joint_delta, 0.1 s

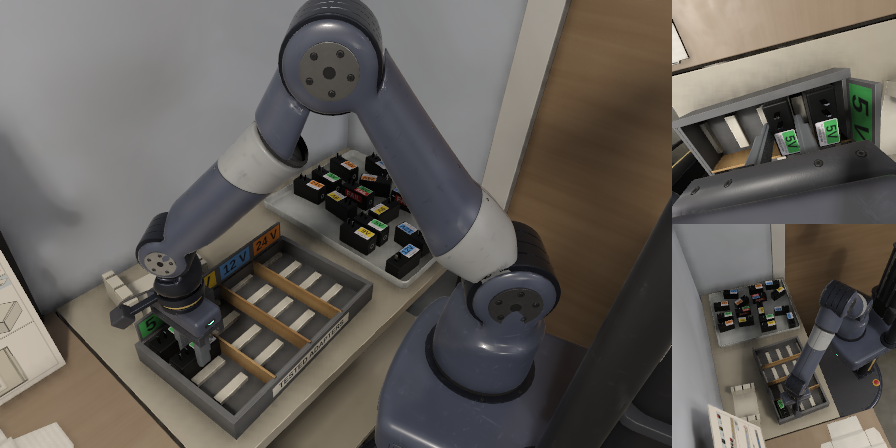R joints -24 45 92 0 44 -57, 467 181 45, 0 -1 -100, 99 -16 0, 31. Torso joints 499. Base. Camera 52 535 705, 35 -71 -62, -89 -46 3

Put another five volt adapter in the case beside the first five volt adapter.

R500500500500499500491 B500500500
